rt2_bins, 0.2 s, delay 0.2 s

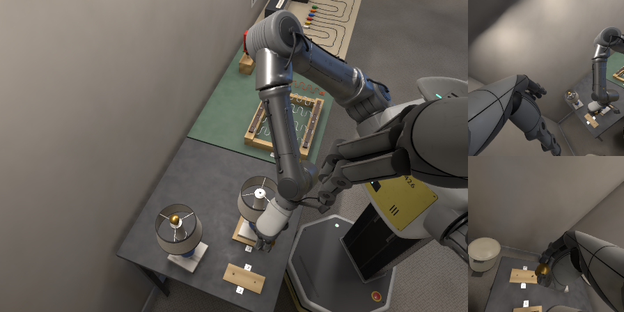R 479 11 1048, 0 0 -100, 90 44 1, 20, tips 15 31 134, 26 67 135, 7 67 135, -11 47 60. L 485 205 1665, 0 0 -100, -70 71 0, 104, tips 9 10 133, 25 -112 135, 6 -113 135, -11 -113 131. Base. Camera 666 278 1915, -17 -55 -82, -95 32 -1

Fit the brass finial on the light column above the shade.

0 120 95 144 129 128 144 243 128 128 128 128 128 128 128 128 128 128 128 128 128 128 128 128 128 128 0 128 128 128 128 128 128 128 128 128 128 128 128 128 128 128
